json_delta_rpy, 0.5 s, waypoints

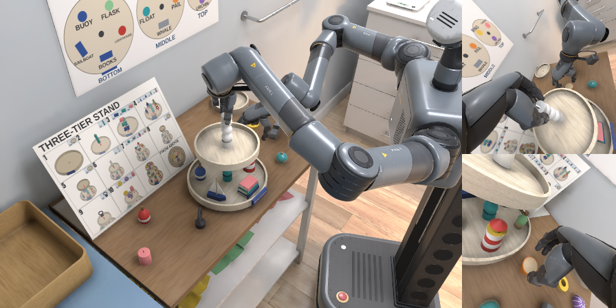R 544 -40 72, 1 0 -100, 100 0 1, 49, tips 17 14 124, 26 79 125, 6 80 124, -13 40 67. L 598 122 272, 1 0 -100, -23 97 0, 26, tips 17 -24 124, 25 -66 125, 6 -68 125, -13 -41 58. Base. Camera 393 1018 970, 16 -72 -68, -98 -21 0

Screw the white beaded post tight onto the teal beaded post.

{"right": {"position": {"x": 0.2, "y": -0.1, "z": -0.2}, "thumb": {"thumb_x": 0.1, "thumb_y": -0.2, "thumb_z": 0.0}, "index": {"index_x": -0.1, "index_y": 0.1, "index_z": 0.0}, "ring": {"ring_x": -0.1, "ring_y": 0.0, "ring_z": 0.1}}, "left": {"position": {"x": 1.6, "y": -0.7, "z": -0.9}, "rotation": {"roll": 0.3, "pitch": 0.4, "yaw": 52.6}, "grip": 0.34, "thumb": {"thumb_x": -0.6, "thumb_y": 2.8, "thumb_z": 0.0}, "index": {"index_x": 0.0, "index_y": -4.3, "index_z": 0.0}, "middle": {"middle_x": 0.0, "middle_y": -3.0, "middle_z": 0.0}, "ring": {"ring_x": 0.0, "ring_y": 0.5, "ring_z": 2.6}}, "base": {"forward": 0.1, "left": 0.0, "turn_left": 0.0}}
